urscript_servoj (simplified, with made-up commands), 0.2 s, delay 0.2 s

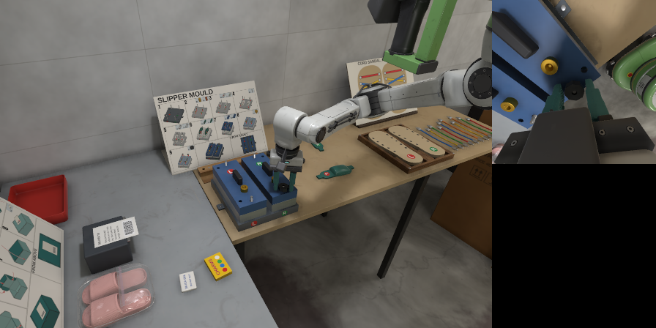R joints 5 61 -99 119 61 -96 144, 601 351 85, -1 0 -100, -48 -88 0, 38. Torso joints 486. Base. Camera -56 762 717, 75 -32 -58, -39 -92 1
servoj([0.0790, 1.0691, -1.7351, 2.0751, 1.0591, -1.6749, 2.5112])
rq_move(153)
set_torso([0.486])
set_base([0.000, 0.000, 0.0000])

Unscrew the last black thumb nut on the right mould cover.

servoj([0.0837, 0.9949, -1.6906, 2.0708, 1.0089, -1.7413, 2.8596])
rq_move(197)
set_torso([0.487])
